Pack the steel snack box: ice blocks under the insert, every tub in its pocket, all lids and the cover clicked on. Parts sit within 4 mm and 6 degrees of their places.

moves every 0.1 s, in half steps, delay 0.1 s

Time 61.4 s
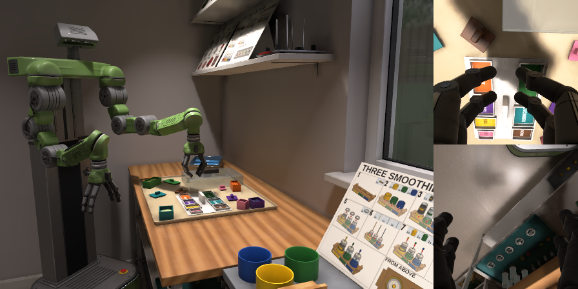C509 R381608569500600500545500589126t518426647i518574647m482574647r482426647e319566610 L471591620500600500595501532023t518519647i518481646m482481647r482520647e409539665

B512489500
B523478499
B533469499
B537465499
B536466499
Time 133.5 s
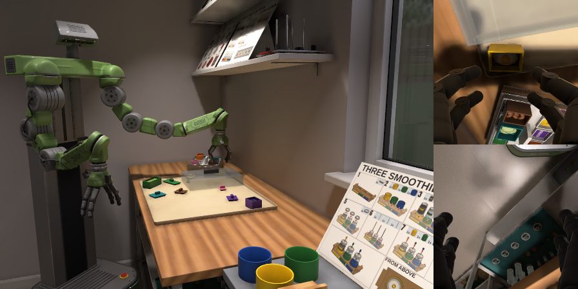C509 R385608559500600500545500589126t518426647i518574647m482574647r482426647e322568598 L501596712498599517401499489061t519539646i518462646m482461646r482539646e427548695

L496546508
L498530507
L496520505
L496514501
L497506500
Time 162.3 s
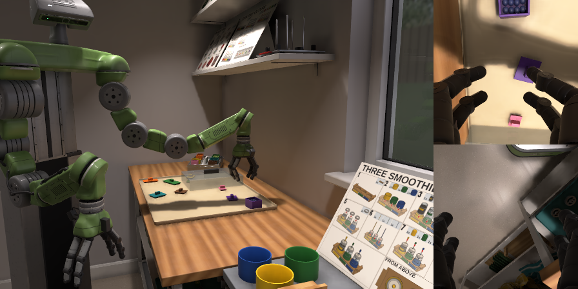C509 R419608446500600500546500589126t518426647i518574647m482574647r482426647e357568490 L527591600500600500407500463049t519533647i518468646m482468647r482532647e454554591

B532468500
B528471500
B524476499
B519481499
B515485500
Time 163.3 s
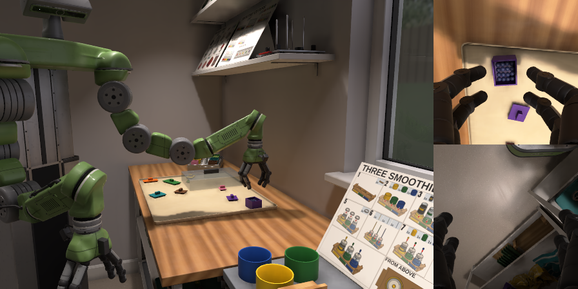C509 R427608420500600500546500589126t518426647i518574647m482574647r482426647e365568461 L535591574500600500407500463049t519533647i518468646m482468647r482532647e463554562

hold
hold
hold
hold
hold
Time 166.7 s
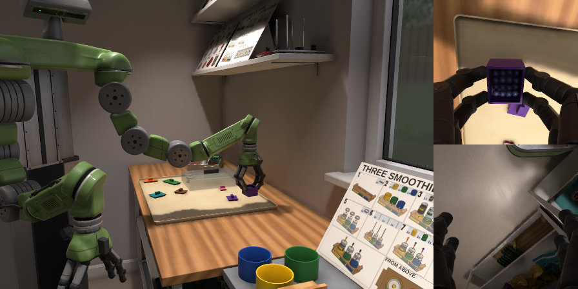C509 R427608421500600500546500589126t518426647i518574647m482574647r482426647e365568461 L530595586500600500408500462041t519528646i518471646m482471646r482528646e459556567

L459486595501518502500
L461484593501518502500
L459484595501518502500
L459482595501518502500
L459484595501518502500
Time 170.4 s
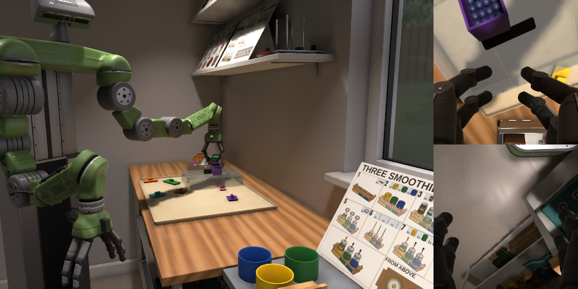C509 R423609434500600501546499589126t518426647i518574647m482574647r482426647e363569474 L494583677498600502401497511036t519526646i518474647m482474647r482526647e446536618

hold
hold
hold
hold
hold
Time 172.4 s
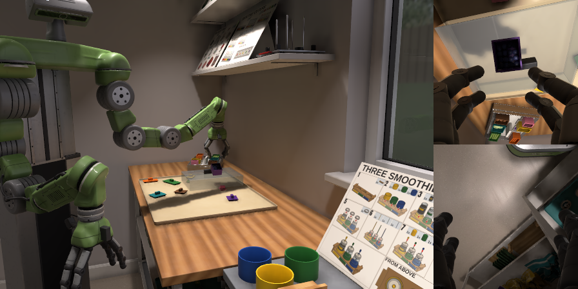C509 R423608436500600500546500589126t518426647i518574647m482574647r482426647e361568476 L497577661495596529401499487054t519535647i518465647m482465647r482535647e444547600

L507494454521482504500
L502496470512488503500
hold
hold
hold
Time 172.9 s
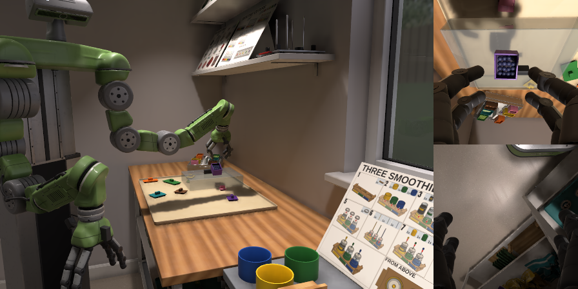C509 R423608436500600500546500589126t518426647i518574647m482574647r482426647e361568476 L499575652489590543404501473054t519535647i518465647m482465647r482535647e444550591

hold
L495518506501500502500
L492538516
L490552526503500500500
L489554529
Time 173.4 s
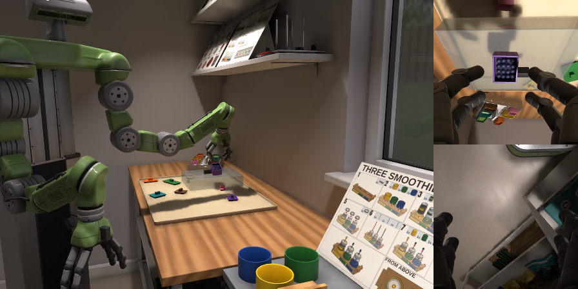C509 R423608436500600500546500589126t518426647i518574647m482574647r482426647e361568476 L498580653487590543404499473054t519535647i518465647m482465647r482535647e444552591

L490548523
L492534516
L495520509
L495512506
L497506502
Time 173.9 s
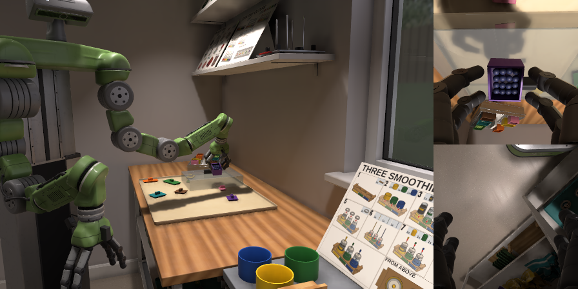C509 R423608436500600500546500589126t518426647i518574647m482574647r482426647e361568476 L497591659487589543404500473054t519535647i518465647m482465647r482535647e442558593

hold
hold
Lt500497500i500503500m500503500r500497500
Lt500495500i500505500m500505500r500495500
Lt500495500i500505500
L497498500t500495500i500505500m500505500r500495500
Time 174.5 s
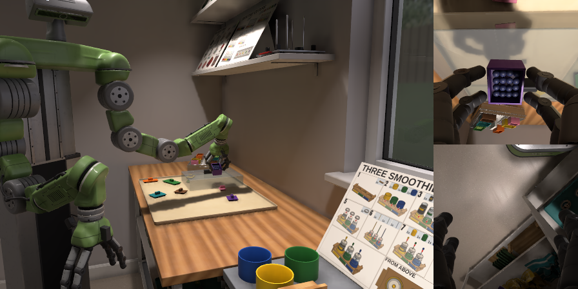C509 R423608436500600500546500589126t518426647i518574647m482574647r482426647e361568476 L497592659488589544404500473047t519532647i518468647m482468647r482532647e442559593

Lt500498500i500501500m500501500r500499500
Lt500496499i500507499m500507499r500493499
Lt500491498i500514497m500513497r500487497
Lt500488497i500518495m500518495r500483495
hold
L497496500m500516496
L497492500500502500500
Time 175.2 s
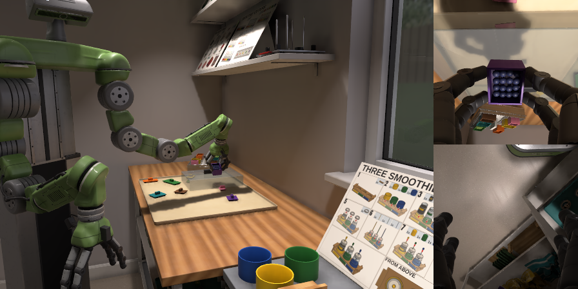C509 R423608436500600500546500589126t518426647i518574647m482574647r482426647e361568476 L497592660488589544404500473041t519528646i518472647m482472646r482528646e442559593

L498476504497504500500
L497460510493506498500
L494458522485512497500
L493468533478516497500
L492478539475520497500
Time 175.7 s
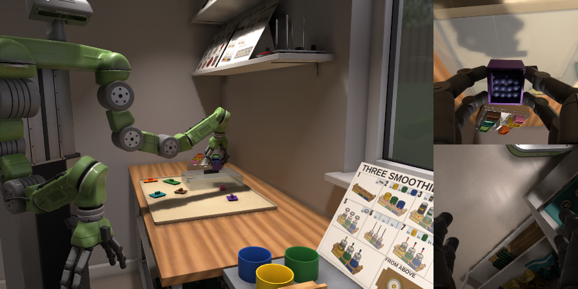C509 R423608436500600500546500589126t518426647i518574647m482574647r482426647e361568476 L496585663492593537402499480041t519528646i518472647m482472646r482528646e443555596

L492486539473522498500
L492490539474522500500
L494494538474520500500
L494498538474520500500
L492502536476520501500
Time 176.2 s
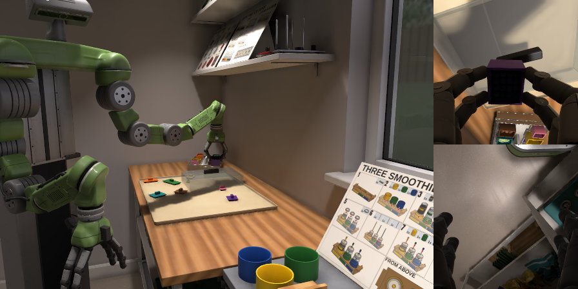C509 R423608436500600500546500589126t518426647i518574647m482574647r482426647e361568476 L495583674497599512400497501041t519528646i518472647m482472646r482528646e445542613

L493502530480518500500
L494502522484512499500
L494500512493506500500
hold
L498498497502500499500
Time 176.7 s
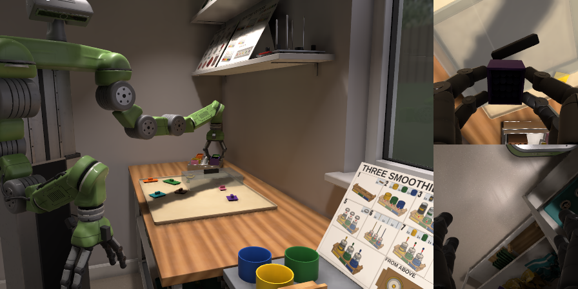C509 R423608436500600500546500589126t518426647i518574647m482574647r482426647e361568476 L494585679496600500401496511041t519528646i518472647m482472646r482528646e447535621

hold
L497498500
hold
B496504500
B490510500
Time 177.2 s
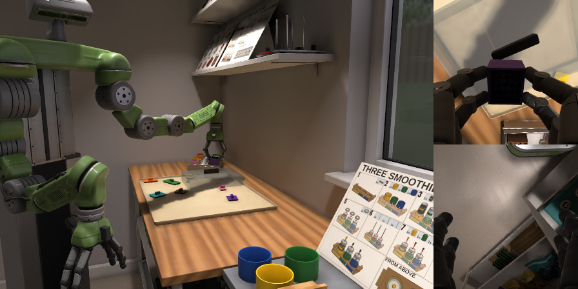C509 R423608436500600500546500589126t518426647i518574647m482574647r482426647e361568477 L494584679497600501401497511041t519528646i518472647m482472646r482528646e446535621

B482518501
B475525501
B468532501
B463538501
B458542501
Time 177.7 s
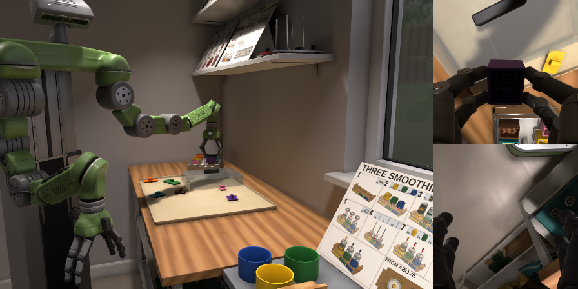C509 R417608456500600500546500589126t518426647i518574647m482574647r482426647e355568496 L487584699497600501401497511041t519528646i518472647m482472646r482528646e440535641

B455545501
B453547502
B452549502
B452548502
B453547501
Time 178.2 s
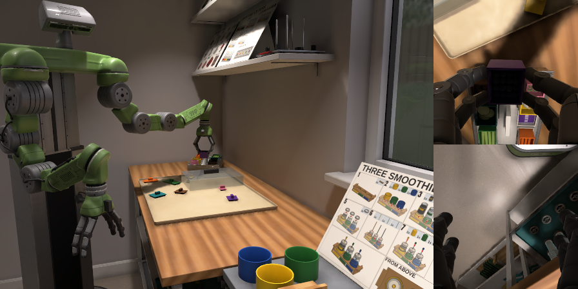C509 R408608487500600500545500589126t518426647i518574647m482574647r482426647e347568523 L477584730497600501401497510041t519528646i518472647m482472646r482528646e431535668

B456544501
B460540501
B465535502
B470529501
B477523501
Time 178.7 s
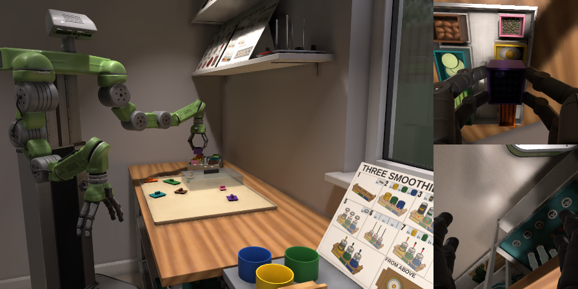C509 R399608517500600500545500589126t518426647i518574647m482574647r482426647e337568553 L467585760497600500401497510041t519528646i518472647m482472646r482528646e421535699

B485516500
B492508500
hold
hold
hold
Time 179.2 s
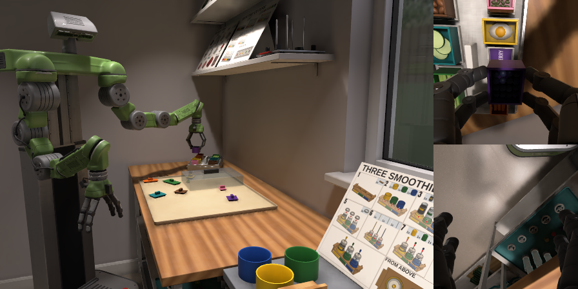C509 R396608524500600500545500589126t518426647i518574647m482574647r482426647e334568563 L464585768497600500401497510041t519528646i518472647m482472646r482528646e417535709

hold
hold
hold
hold
hold
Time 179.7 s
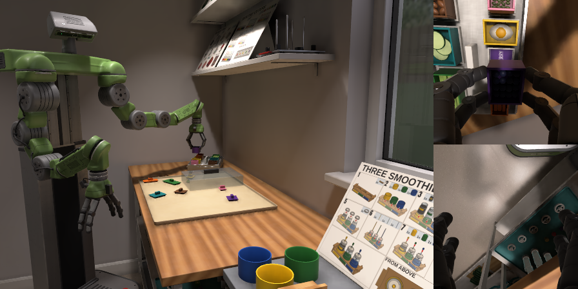C509 R396608524500600500545500589126t518426647i518574647m482574647r482426647e334568563 L464585768497600500401497510041t519528646i518472647m482472646r482528646e418535709

hold
L499500498499500498500
L503514498492500493500
L508530494487500490500
L508540494490500490500
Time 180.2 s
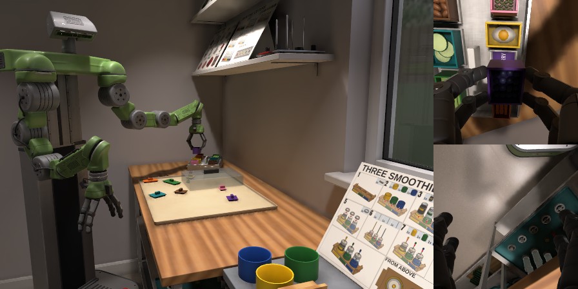C509 R396608524500600500545500589126t518426647i518574647m482574647r482426647e334568563 L465587767500600497400500510041t519528646i518472647m482472646r482528646e417536709

L504544495495500494500
L500534497
L499522498
L497516500
L494516499
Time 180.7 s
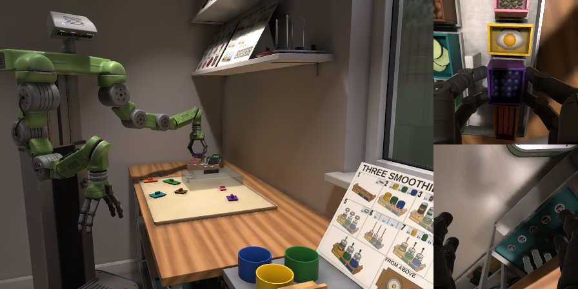C509 R396608524500600500545500589126t518426647i518574647m482574647r482426647e334568563 L467596766503600493401504510041t519528646i518472647m482472646r482528646e417540710

L492510503
L492502506501500502500
L497500502508500507500
L501504494514500512500
L504506492513500510500
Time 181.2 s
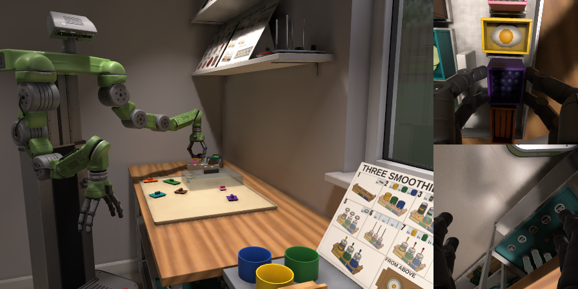C509 R396608524500600500545500589126t518426647i518574647m482574647r482426647e334568563 L466599767499600498401499510041t519528646i518472647m482472646r482528646e418541709

L504504495506500505500
hold
hold
hold
L499498498
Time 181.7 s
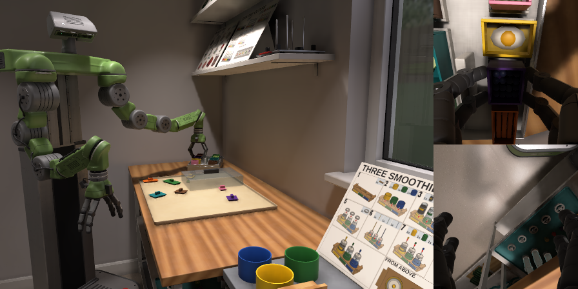C509 R396608524500600500545500589126t518426647i518574647m482574647r482426647e334568563 L467600767496600501401496510041t519528646i518472646m482472646r482528646e418542708

Lt500491498i500512497m500512498r500489498
L499498498t500497499i500504499m500504499r500496499
L499500498t500501500i500499500m500499500r500501500
Lt500501500i500499500m500499500r500501500
L497500500t500502500i500498500m500498500r500501500
Lt500502500i500498500m500498500r500502500
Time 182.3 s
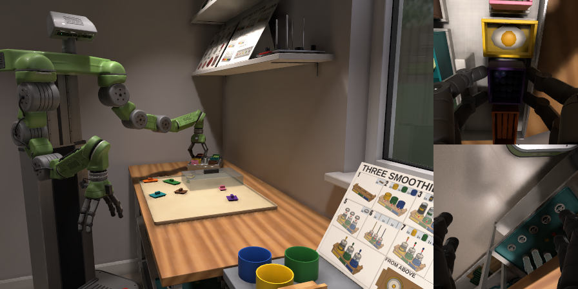C509 R396608524500600500545500589126t518426647i518574647m482574647r482426647e334568563 L467601766496600501401496510044t519531647i518470647m482470647r482530646e419542708

L498492497i500498500m500498500
L497470492i500498500
L495452481i500498500
L492456443504504499500
L488472406506508498500
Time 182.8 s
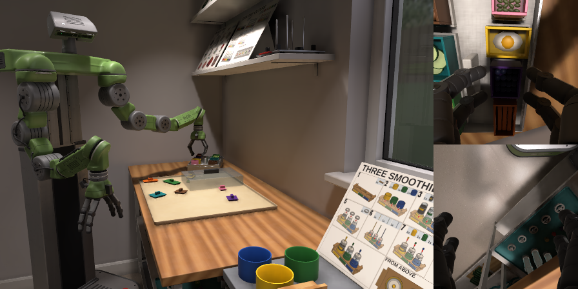C509 R396608524500600500545500589126t518426647i518574647m482574647r482426647e334568563 L467594764497600502401497510048t519532647i518468647m482468647r482532646e418542706

L486486387507508500500
L488494386507508500500
L488498386506508498500
L486500387506508498500
L486500387504508499500
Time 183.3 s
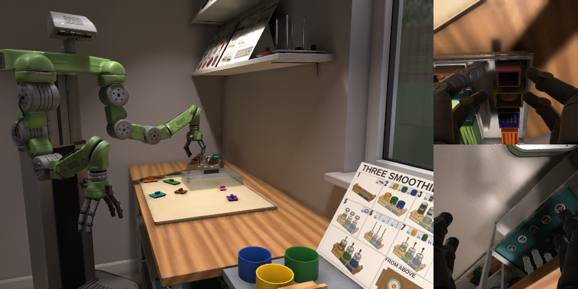C509 R396608524500600500545500589126t518426647i518574647m482574647r482426647e334568563 L464591734501600510402499518049t519532647i518467647m482468647r482532646e408554685

L488498386504510499500
Re500502500 L486498384506510498500e450508432
Re500504500 L487500389506508498500e448502439
Re502504499 L489500405503506498500e457502455
L491500426502506499500
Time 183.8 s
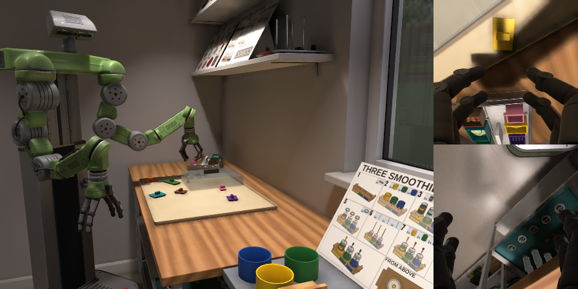C509 R396608524500600500545500589126t518426647i518574647m482574647r482426647e334569563 L461591705504599516403500526049t519532647i518467647m482468647r482532646e395559666

L494500459
L496500485
L499500498
L498500501500500500500
hold
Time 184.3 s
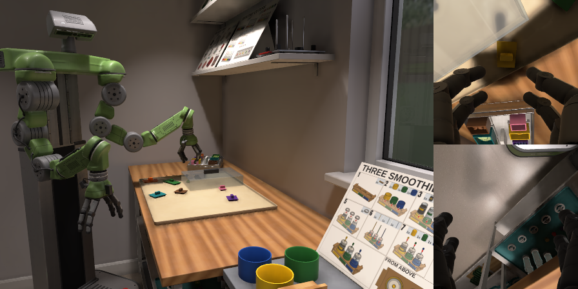C509 R396608524500600500545500589126t518426647i518574647m482574647r482426647e334569563 L461591697505598517404500528049t519532647i518467647m482468647r482532646e391560662

L497498500
L497502500t500497500i500503500m500503500r500497500
L500514503t500495500i500505500m500505500r500495500
L500528507t500495500
L500536510t500495500i500505500m500505500r500495500
L499538508500502500500t500499500i500502500m500501500r500499500
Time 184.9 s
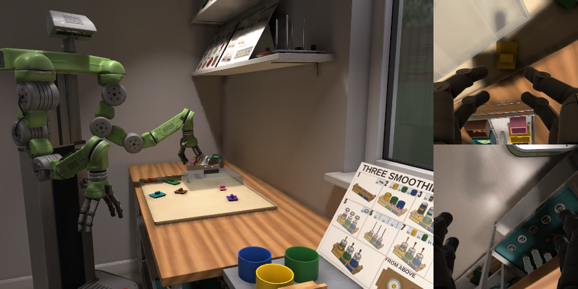C509 R396608524500600500545500589126t518426647i518574647m482574647r482426647e334569563 L461595698505598517404500528040t519527647i518471647m482472647r482528646e391563662

L499540508t500496499i500506499m500506499r500494499
L499540508t500498500i500502500m500502500r500498500
L500538507t500497499i500504499m500504499r500496499
L499534506t500493499i500509498m500509498r500491498
L498526504t500500501i500500501m500500501r500500501
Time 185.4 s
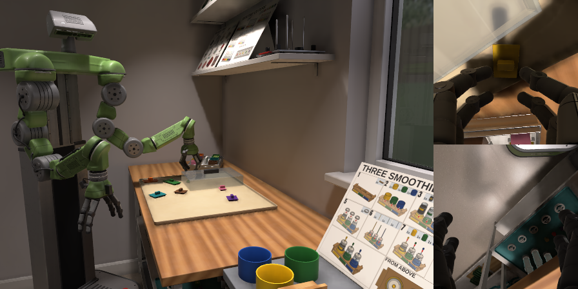C509 R396608524500600500545500589126t518426647i518574647m482574647r482426647e334569563 L461606701505598517404500528031t519523646i518476646m482477646r482523646e390568662

L500516503t500502501i500498501
L498508501m500495501
hold
Lr500501500
hold
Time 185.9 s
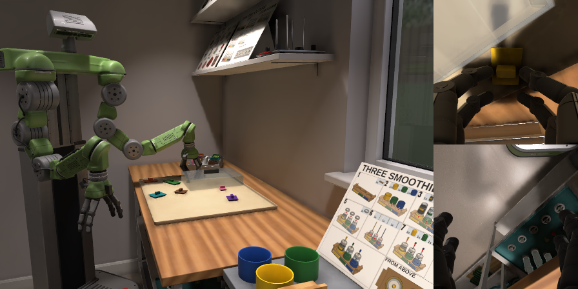C509 R396608524500600500545500589126t518426647i518574647m482574647r482426647e334569563 L461610701505598517404500528032t519524647i518476647m482476646r482523647e390569662

Lt500497500i500503500m500502500r500496500
Lt500495500i500505500m500508500r500494500
Lt500495500m500510500
Lt500495500i500505500m500504500r500494500
Lt500495500i500505500m500504500r500495500
L498498501t500497499i500504499m500503499r500496499
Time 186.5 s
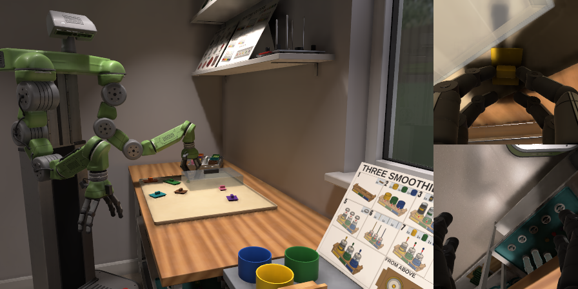C509 R396608524500600500545500589126t518426647i518574647m482574647r482426647e334569563 L461610701505598517404500528022t519519647i518480647m482483646r482517647e390569662

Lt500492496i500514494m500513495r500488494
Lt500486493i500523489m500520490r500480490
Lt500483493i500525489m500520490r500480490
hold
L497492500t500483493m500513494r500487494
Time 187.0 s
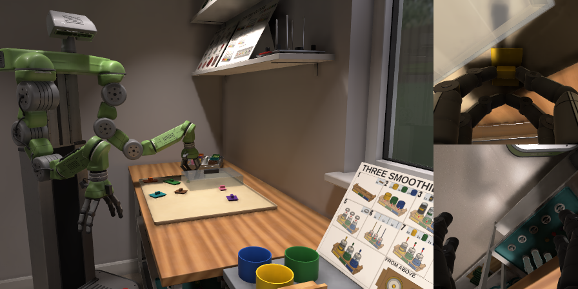C509 R396608524500600500545500589126t518426647i518574647m482574647r482426647e334569563 L461610701505598517404500528018t519517646i518483646m482494642r482505642e390569662

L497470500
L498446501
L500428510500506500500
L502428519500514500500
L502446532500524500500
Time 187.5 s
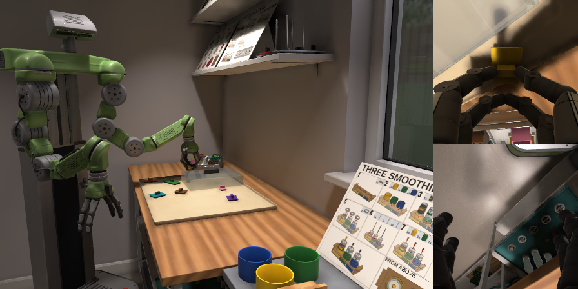C509 R396608524500600500545500589126t518426647i518574647m482574647r482426647e334569563 L461600702505598517405500530018t519517646i518483646m482494642r482505642e392565663

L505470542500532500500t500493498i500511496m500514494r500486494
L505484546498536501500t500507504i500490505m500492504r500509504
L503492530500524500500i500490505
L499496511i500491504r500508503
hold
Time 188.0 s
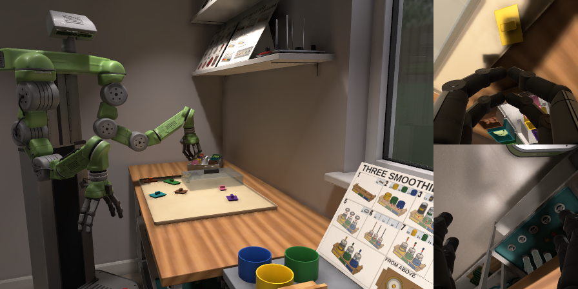C509 R396608524500600500545500589126t518426647i518574647m482574647r482426647e334569563 L463592711509599515415500553008t519513646i518489645m482489646r482512646e395560667

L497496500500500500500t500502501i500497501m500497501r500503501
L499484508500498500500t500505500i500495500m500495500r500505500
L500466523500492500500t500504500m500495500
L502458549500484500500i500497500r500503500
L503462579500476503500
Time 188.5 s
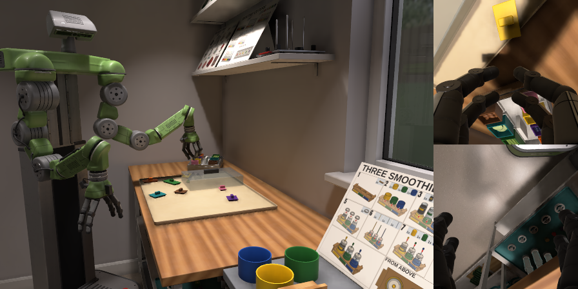C509 R396608524500600500545500589126t518426647i518574647m482574647r482426647e334569563 L463588713509598515414500551018t519517646i518483646m482484646r482517646e397558669

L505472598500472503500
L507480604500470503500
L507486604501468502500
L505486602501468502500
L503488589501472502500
